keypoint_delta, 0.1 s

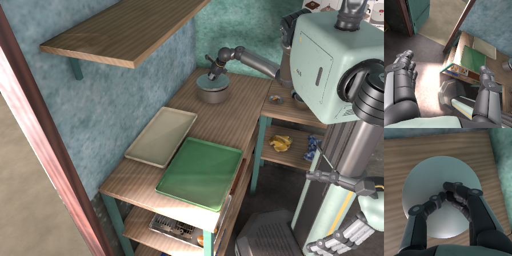R 87 890 1515, -26 84 48, 56 -27 78, 14, tips 0 -12 144, 23 0 143, 0 19 146, -23 14 147. L 227 500 324, -72 64 29, 14 -27 95, 126, tips 0 76 145, 23 -74 147, 0 -74 147, -23 -74 147. Base. Camera 1026, -3 65 76, 100 4 0

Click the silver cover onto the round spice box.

R503502497504493516489501494t500510496i500500500m500490497r500484492 L500500500500500499500501500 B500500500
